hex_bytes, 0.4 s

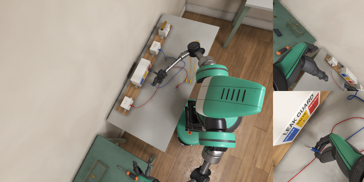R -108 1324 462, -47 73 -49, 20 63 75, 7, tips 15 38 123, 24 61 125, 6 59 124, -10 43 56, -22 42 51. L -175 1042 -137, -15 36 92, 93 -25 25, 96, tips 15 12 123, 21 -106 124, 4 -106 125, -13 -107 122, -28 -104 102. Base. Camera 1402, -19 94 29, 98 20 0

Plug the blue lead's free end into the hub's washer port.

97B87E9008F46B0A88FFF800800800800800800800800800800800800800800800800800800800800800000800800800800800800800800800800800800800800800800800800
